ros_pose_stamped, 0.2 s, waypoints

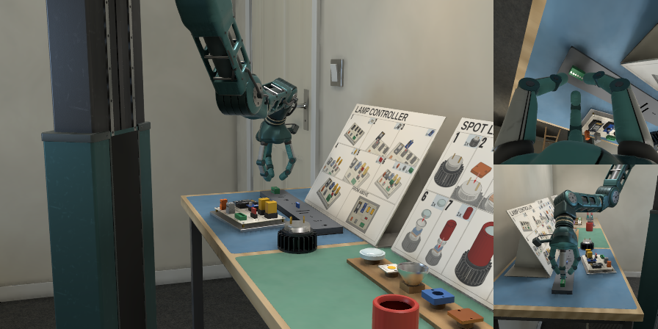R 100 535 68, 0 2 -100, 55 -84 -1, 30, tips 0 -23 152, 20 11 152, -20 12 152. Base. Camera 508 -1041 378, -29 94 -17, 96 29 -1
pose: {position: {x: 0.0999, y: 0.5354, z: 0.0681}, orientation: {x: -0.958, y: -0.287, z: -0.003, w: 0.008}}
gripper: {position: 0.0296}
thumb: {thumb_x: 0.0000, thumb_y: -0.0233, thumb_z: 0.1522}
index: {index_x: 0.0199, index_y: 0.0115, index_z: 0.1522}
middle: {middle_x: -0.0200, middle_y: 0.0116, middle_z: 0.1524}
base: {forward: 0.0000, left: 0.0000, turn_left: 0.000}

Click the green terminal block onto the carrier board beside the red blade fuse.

pose: {position: {x: 0.1018, y: 0.5406, z: 0.0656}, orientation: {x: -0.960, y: -0.280, z: -0.001, w: 0.001}}
gripper: {position: 0.0298}
thumb: {thumb_x: 0.0000, thumb_y: -0.0231, thumb_z: 0.1522}
index: {index_x: 0.0191, index_y: 0.0109, index_z: 0.1523}
middle: {middle_x: -0.0200, middle_y: 0.0114, middle_z: 0.1524}
base: {forward: -0.0001, left: 0.0000, turn_left: 0.000}
